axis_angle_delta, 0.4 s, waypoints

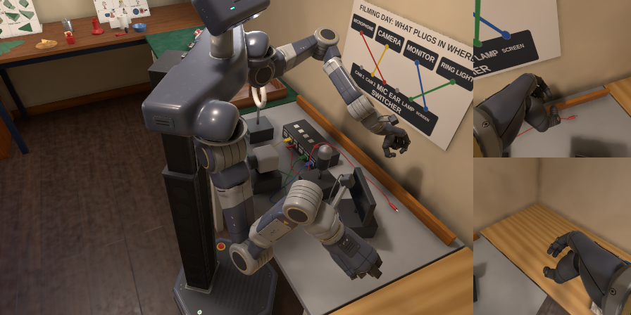R 443 -329 318, 24 35 -90, 82 -57 0, 29, tips 15 25 124, 23 69 126, 6 69 125, -10 40 66, -21 39 60. L 601 184 224, 32 -32 -89, -76 -65 -4, 10, tips 17 -29 106, 17 -65 108, 7 -44 74, -10 -40 66, -21 -39 59. Base. Camera 277 -804 1011, -19 72 -67, 97 24 -1

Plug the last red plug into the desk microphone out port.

right position: -0.1 0.0 0.0; thumb: 0.0 0.0 0.0; little: 0.0 0.0 0.0
left position: 3.1 -3.6 -15.0; rotation: -0.18 -0.65 -0.73 5.4; gripper: 1.1; thumb: 0.0 -0.1 0.0; index: 0.0 0.1 0.0; middle: 0.0 0.0 0.0; ring: 0.0 0.0 0.0; little: 0.0 0.0 0.0
base: 0.0 0.0 0.0
